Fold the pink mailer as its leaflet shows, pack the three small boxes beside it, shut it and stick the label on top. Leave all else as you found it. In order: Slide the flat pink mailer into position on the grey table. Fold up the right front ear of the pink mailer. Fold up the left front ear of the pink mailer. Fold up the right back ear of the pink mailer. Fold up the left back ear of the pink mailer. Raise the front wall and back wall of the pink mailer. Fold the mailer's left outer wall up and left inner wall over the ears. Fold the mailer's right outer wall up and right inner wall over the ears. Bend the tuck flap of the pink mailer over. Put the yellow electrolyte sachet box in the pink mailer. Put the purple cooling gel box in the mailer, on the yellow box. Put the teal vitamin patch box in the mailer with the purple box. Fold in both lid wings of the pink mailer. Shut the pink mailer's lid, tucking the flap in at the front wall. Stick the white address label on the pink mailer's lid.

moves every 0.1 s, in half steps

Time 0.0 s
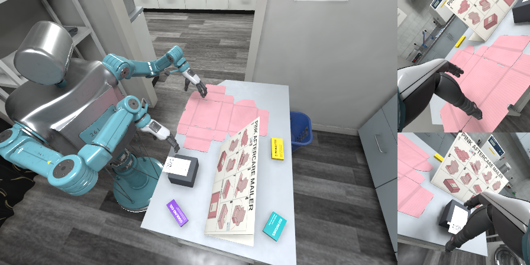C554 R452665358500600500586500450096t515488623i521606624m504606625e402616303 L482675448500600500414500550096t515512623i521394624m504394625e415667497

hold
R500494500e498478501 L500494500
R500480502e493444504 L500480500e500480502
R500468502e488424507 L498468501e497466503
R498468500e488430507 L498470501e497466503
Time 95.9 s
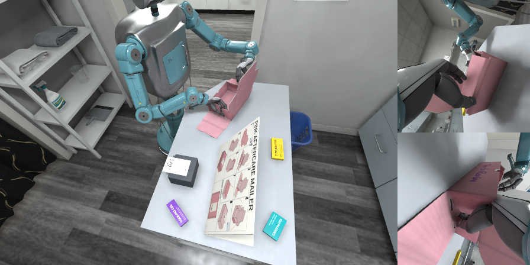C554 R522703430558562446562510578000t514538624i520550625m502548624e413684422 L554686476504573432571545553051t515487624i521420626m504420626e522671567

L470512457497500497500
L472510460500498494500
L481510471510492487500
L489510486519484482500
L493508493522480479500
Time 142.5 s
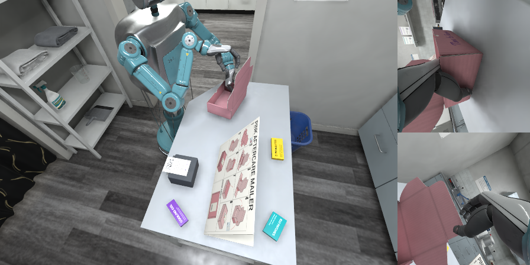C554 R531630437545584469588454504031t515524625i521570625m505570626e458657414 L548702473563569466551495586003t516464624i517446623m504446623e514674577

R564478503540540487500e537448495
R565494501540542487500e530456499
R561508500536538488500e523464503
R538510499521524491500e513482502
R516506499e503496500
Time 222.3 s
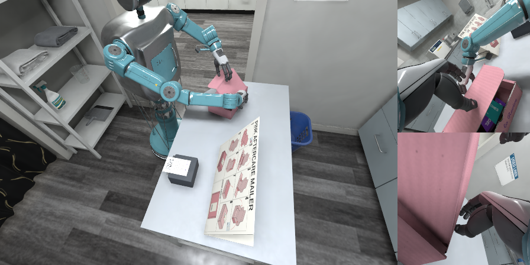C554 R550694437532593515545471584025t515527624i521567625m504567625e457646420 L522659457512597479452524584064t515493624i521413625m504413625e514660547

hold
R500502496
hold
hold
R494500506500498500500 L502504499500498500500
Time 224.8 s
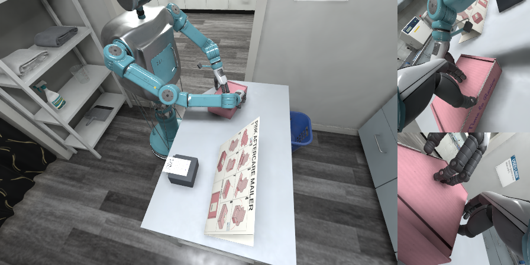C554 R547694439532594515544471585025t515527624i521566625m504567625e455649418 L519686459498600502448497586057t515488625i521417625m504416625e508666545

Li501493500m500495501
R502496499t500496500i500505500m500504500 L500498500
R508472497 L502476499i500495500
R512446493i500506500 L502454499i500499500m500497500
R501440487i500502500 L500450500i500502500m500500499
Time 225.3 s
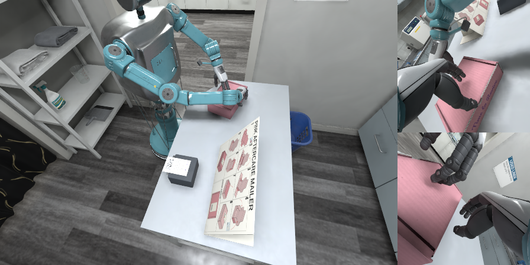C554 R549688438532593515544471585033t515523624i521571625m504571625e456646417 L519681459498600503448497585066t515493625i521410625m504412626e510665543

R487452482 L500464500
R472464478i500499500 L500482500m500501500
R459476476 L500494500
R453482475
R456482478
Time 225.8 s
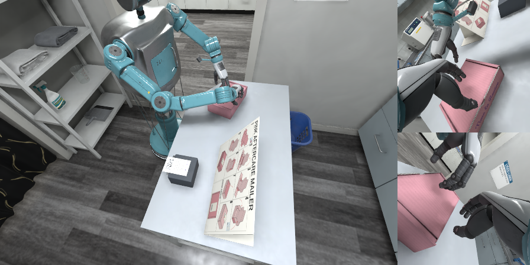C554 R539678431532593515544471585033t515523624i521571625m504571625e448650408 L519676459498600503448497585065t515493625i521413625m504413625e511663542

R473488487
hold
hold
hold
B500499499
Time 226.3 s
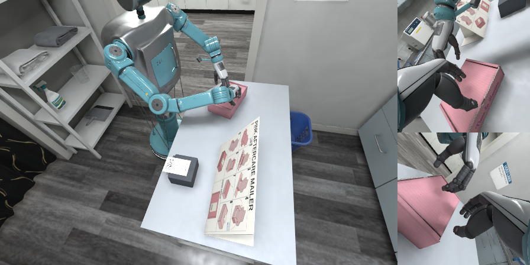C554 R537677430532594515544471585033t515523624i521571625m504571625e445651405 L519676459498600503448497585065t515493625i521413625m504413625e511663542

B500495490
B500488473
B500481456
B500476445
B500475442
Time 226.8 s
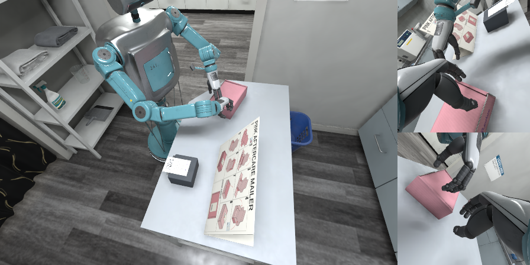C554 R520677405534594510556471578033t515523624i521571625m504571625e428651395 L506676435499600503461497592065t515493625i522413625m504413625e510663523

B499477446
B499482457
B500489473
hold
hold
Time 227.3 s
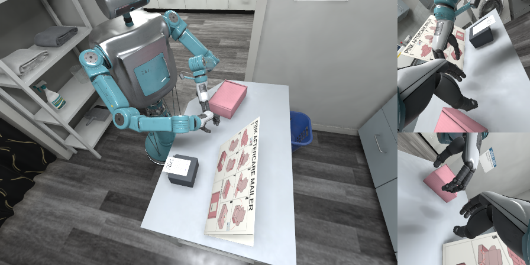C554 R503677387535593506564471571033t515523624i521571625m504571625e408651387 L493676419499600504472496596065t515493625i522413625m504413625e507663501

hold
hold
hold
hold
R500500500
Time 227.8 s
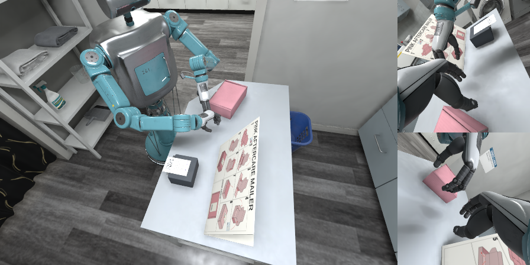C554 R504677388535594506564471571033t515523624i521571625m504571625e409651387 L494676420499600503472497596065t515493625i522413625m504413625e507663502

hold
hold
hold
R481490494479486499500
R463480484459474497500
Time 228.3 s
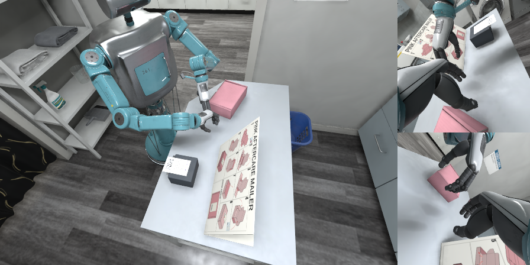C554 R502676386535594499559479578033t515523624i521571625m504571625e408651386 L494676420499600503472497596065t515493625i522413625m504413625e507663502

R448478476450468498500
R440486474452468499500
R437488471452468499500
R432492470452468499500
R431494468452468499500
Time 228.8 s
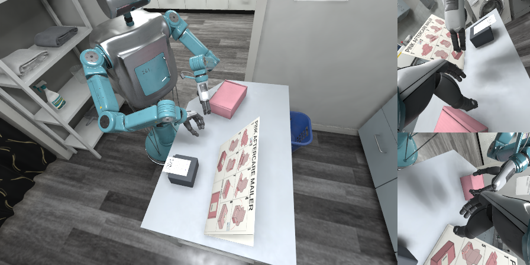C554 R485672378542585468533518593033t515523624i521571625m504571625e395648378 L494676420499600503472497596065t515493625i522413625m504413625e507663502

R429498467452468499500
R428500466452468499500
R427504464452470499500
R425506463452470499500
R425508463452468499500
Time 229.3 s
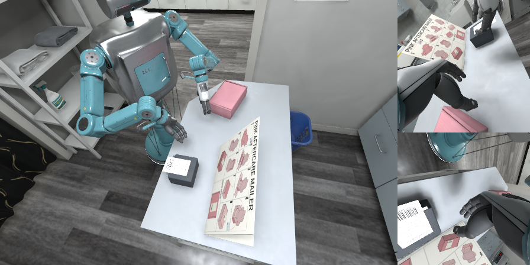C554 R466672367556564448508559581033t515523624i521571625m504571625e375646373 L494676420499600503472497596065t515493625i522413625m504413625e507663502

R427512464452468499500
R428516463450468498500
R428520463450468498500
R429524464452470499500
R432530464452470499500
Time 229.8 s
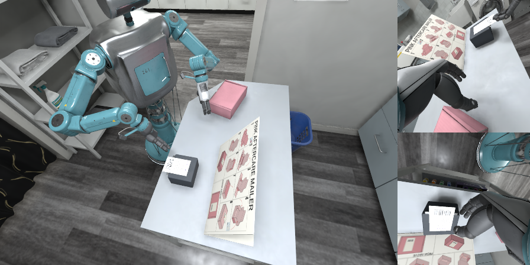C554 R447676357574537444490589545033t515523624i521571625m504571625e349641374 L494676420499600503472497596065t515493625i522413625m504413625e507663502

R437538465450468498500
R444552469450468498500
R455558475455472499500
R474538487473482500500
R490514496
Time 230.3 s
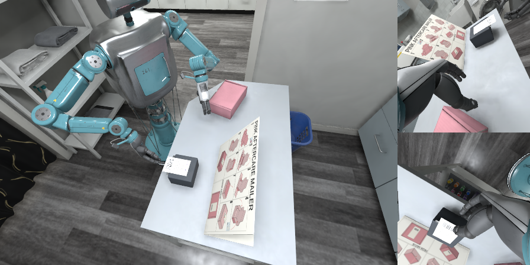C554 R436686352587517453485599508033t515523624i521571625m504571625e332635379 L494676420499600503472497596065t515493625i522413625m504413625e507663502

R499502499
R500500500500500500500
hold
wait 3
R503498500
hold
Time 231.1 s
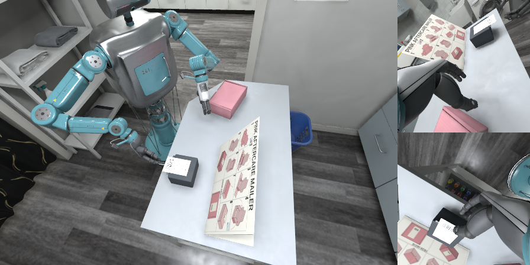C554 R436686352587517453485599508033t515523624i521571625m504571625e332634379 L494676420499600503472497596065t515493625i522413625m504413625e507663502

hold
hold
R525504488500502500500t500504500i500497500m500496500
R549508477500504500500
R551510474i500497500m500496500
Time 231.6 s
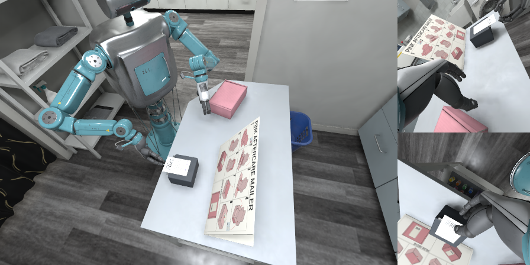C554 R443687348586517452485599509027t515526624i521569625m504568625e337639378 L494676420499600503472497596065t515493625i522413625m504413625e507663502

R538508480500502500500t500503500i500497500m500496500
R522504488t500503500i500497500m500496500
R511502494i500497500m500496500
Rt500503500i500497500m500496500
R501500499t500503500i500497500m500496500
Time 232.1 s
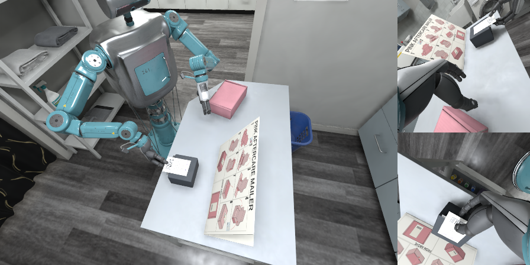C554 R447688346586517451485599509019t515530624i521565625m504563625e343643377 L494676420499600503472497596065t515493625i522413625m504413625e507663502

Rt500503500i500497500m500496500
Rt500503500i500497500m500495500
Rt500503500i500497500m500495500
Rt500503500i500497500m500495500
Rt500503500i500497500m500495500
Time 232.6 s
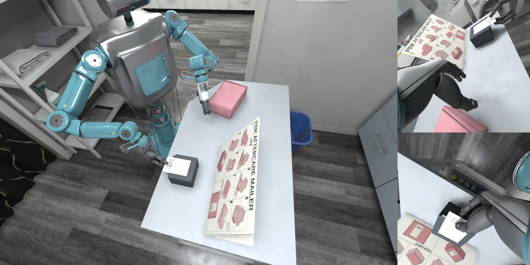C554 R447688346586517451485599509009t515534624i521560625m504556625e343643377 L494676420499600503472497596065t515493625i522413625m504413625e507663502

Rt500503500i500497500m500495500
Rt500503500i500496500m500495500
R499498501t500503500m500497500
R492494503t500504500i500496500
R485488505i500496500
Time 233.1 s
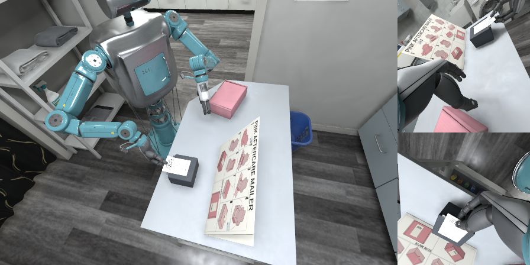C554 R446688346586517451485599509001t515537624i521555625m504552626e342642377 L494676420499600503472497596065t515493625i522413625m504413625e507663502

R477476504t500499500i500496500
R473466505i500496500
R471456508t500505499i500499499m500497499
R471454508t501513496i499495497m500496498
R482470505t502520493i499491496m500494497
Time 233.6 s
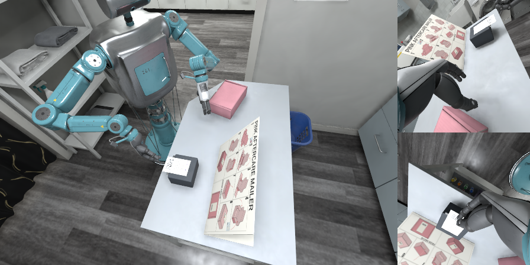C554 R439677348585517451485599509000t515542623i521552624m504549625e335634378 L494676420499600503472497596065t515493625i522413625m504413625e507663502

Rt502518493i499490496m500495497
R500498500t502515494
R500500500t502515494
R500502500t502514494
R500512500t501506497i500497498m500502500
R501522499t500491500i501509500m500510501
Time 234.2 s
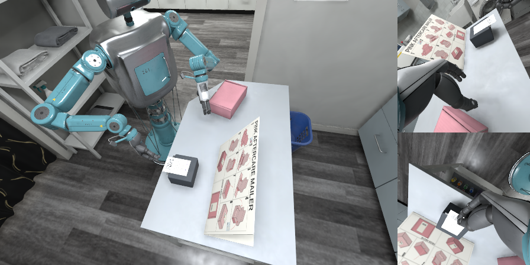C554 R439679348586517451485599509000t515544623i521553625m504549624e334633378 L494676420499600503472497596065t515493625i522413625m504413625e507663502

R501526499t500481501i501516501m499518501
R503526500t500480501i501517501m500515501
R503526500t500486501i500511501m501513501
R503526500
R503526500
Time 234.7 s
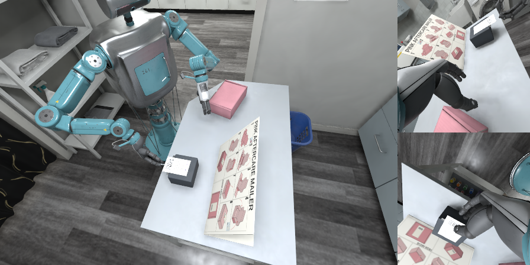C554 R439686348586517451485599509029t515524624i522569626m504568625e335636378 L494676420499600503472497596065t515493625i522413625m504413625e507663502

R504524498m500501500
R517514497t500501501i499499500
R531504493
R538500489
R536500490
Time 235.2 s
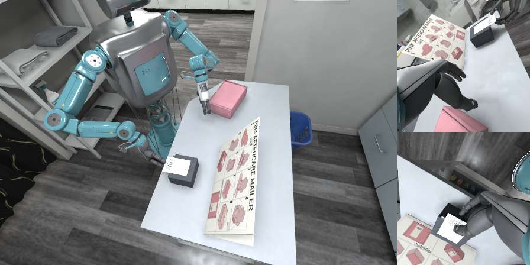C554 R446688346586517451485599509029t515525625i521569626m504569625e341642377 L494676420499600503472497596065t515493625i522413625m504413625e507663502

R521500495
hold
R500500500
hold
Rt500504500i500497500m500497500
Rt500506500i500494500m500495500
Rm500495500
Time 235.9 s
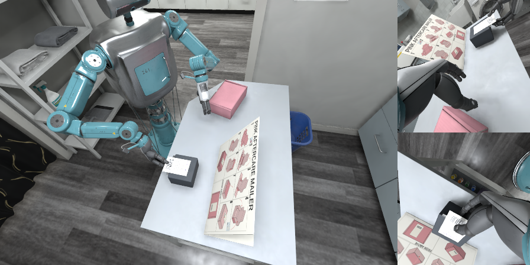C554 R448688346586517451485599509023t515528625i521566626m504567626e343643377 L494676420499600503472497596065t515493625i522413625m504413625e507663502

Rt500505500i500494500m500495500
Rt500505500i500494500m500495500
Rt500505500i500494500m500495500
Rt500505500i500494500m500494500
Rt500505500i500494500m500494500
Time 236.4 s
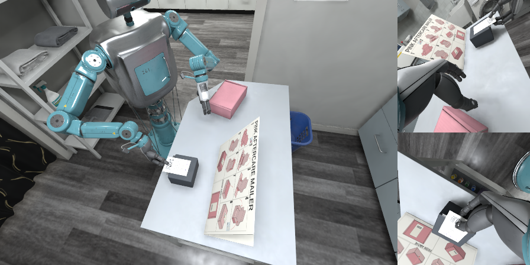C554 R448688346586517451485599509008t515535625i521557626m504559626e343643377 L494676420499600503472497596065t515493625i522413625m504413625e507663502

Rt500505500i500494500m500494500
Rt500505500i500495500m500494500
Rt500504499m500497499
Rt500507498i500494498m500498499
Rt501514494i499490495m500496497
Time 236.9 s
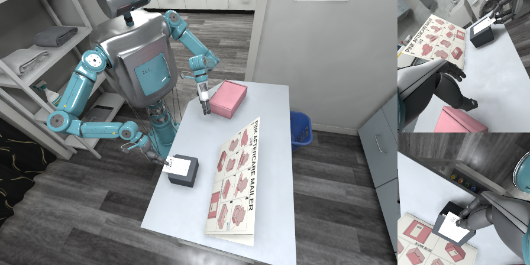C554 R448688346586517451485599509000t515540625i521552626m504553626e343643377 L494676420499600503472497596065t515493625i522413625m504413625e507663502

Rt502520491i499486493m500493496
Ri499487494
Rt502522491i499484493m501493497
R500492500t502524489i498483492m501493496
R503486500t503524489m501492496
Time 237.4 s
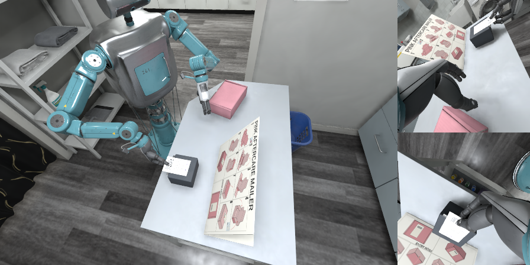C554 R448688345585517451485598509000t514541624i518551625m505552625e343643377 L494676420499600503472497596065t515493625i522413625m504413625e507663502

R504480501
R506478500
R506476500
R506474500
R506470500
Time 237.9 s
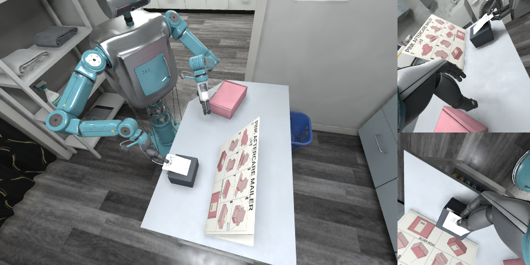C554 R449682345586517451485599509000t514542624i519551625m505552625e344641376 L494676420499600503472497596065t515493625i522413625m504413625e507663502

R504468498
R497470500
R483474503
R464484510
R454490512
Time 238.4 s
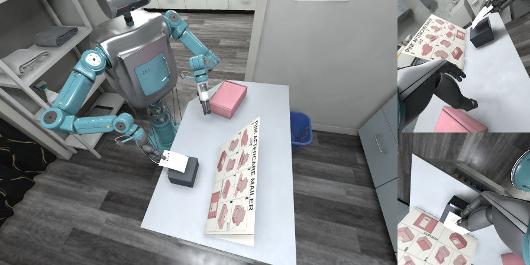C554 R446675346585517451485599509000t514542624i519551625m505552625e340637376 L494676420499600503472497596065t515493625i522413625m504413625e507663502

R468496508
hold
hold
hold
B500501501
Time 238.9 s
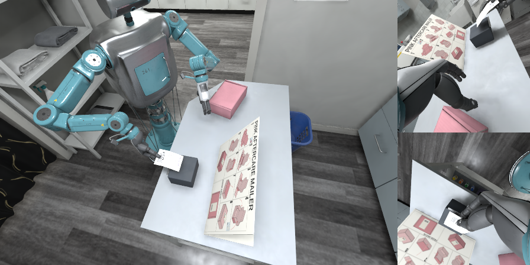C554 R442674347586517451485599509000t514542624i519551625m505552625e337634377 L494676420499600503472497596065t515493625i522413625m504413625e507663502

B496507507
B489519518
B481532529
B476542537
B473546542
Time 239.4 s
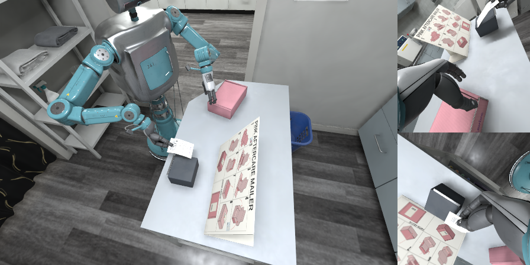C554 R458674366589517458485599507000t514542624i519551625m505552625e350634386 L503676442499600503464496593065t515493625i522413625m504413625e510663525

B473546542
B476541538
B481532530
B488520519
hold
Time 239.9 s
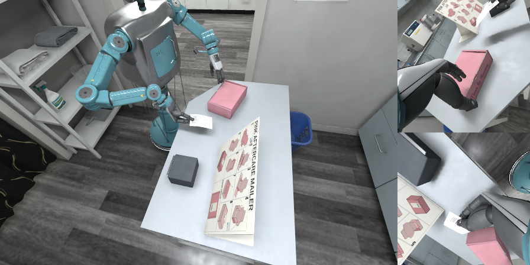C554 R479674398594517470484599505000t514542624i519551625m505552625e370634403 L514676479498600502452497588065t515493625i522413625m504413625e510663562

hold
hold
hold
hold
hold
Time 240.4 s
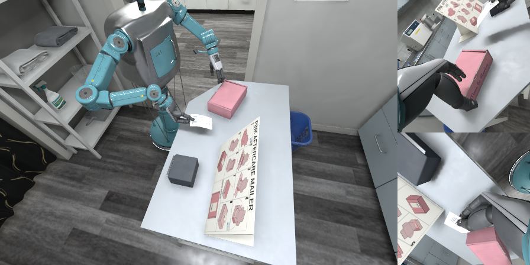C554 R479674397594517470484599505000t514542624i519551625m505552625e369634403 L514676478498600503452497588065t515493625i522413625m504413625e510663561

Rt505524489i501482492
hold
hold
hold
R507498500 Lt500501500
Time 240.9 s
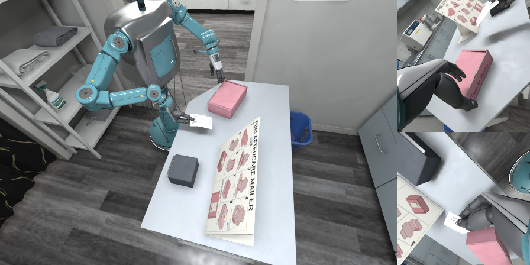C554 R479674397594517470484599505000t515541624i519551625m505552625e369634403 L514676478498600503452497588065t515493625i522413625m504413625e510663562

R542492497500502500500 Lt500495500i500506500m500506500
R582484502 Lt500489500i500512500m500512500
R596480526501506502500 Li500512500m500512500
R589478555501510504500 L507500495500504500500t500490500i500512500m500512500
R577478576501514504500 L527492476498524494500t500490500
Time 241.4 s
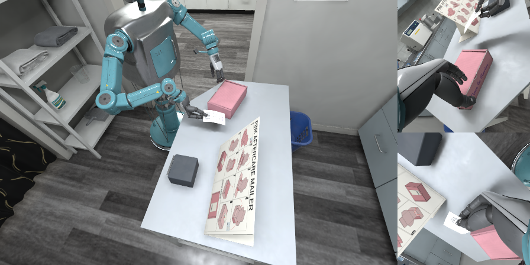C554 R497670402592519466482598507000t515541624i519551625m505552625e391644404 L515676478499600503453497588042t515483625i521425625m504425625e510662561

R569480586501514504500 L553484453498544490500t500491500i500505500m500505500
R563484590501518504500 L563482447496554488500t500496500i500504500m500504500
R557488596502520506500 L559482449495558486500i500501500m500501500
R549490602503522508500 L556482454495558486500t501494498i499506499m500503499
R546492604503524508500 L552484456495558486500t500498500i500501500m500501500
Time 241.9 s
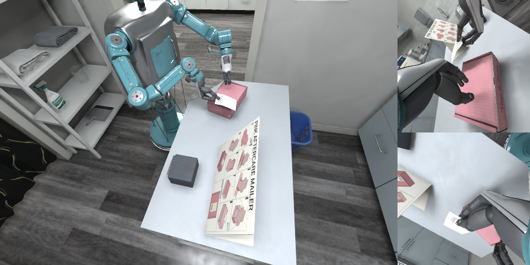C554 R512667423585523454479597511000t515541624i519551625m505552625e422649415 L528672466509600499494501600029t515476625i521431625m504431625e515651555

R540496606503528508500 L549488458494558485500t500494498i500504499m500502499
R533502611504530509500e603490592 L544494462494556485500t500491498i500505499m500503499
R522514612505532511500e593474589 L540508467495556486500t500501500i500499500m500500501
R510520602502532510500m500493497e578464580 L534518472497554485500m500499501
R503516561502522506500e545474551 L520514483498534490500i500496501
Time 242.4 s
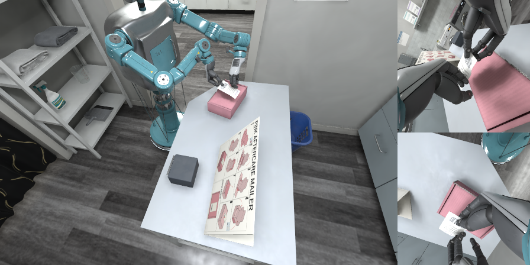C554 R520669454565532431474594520000t517540624i519551625m505551625e449645438 L542672455518597487550502587021t515471624i521435625m504433625e515640542

R500506522 Li500497501
Rm500496497 Li500499501
L500502500
Li500501500
hold
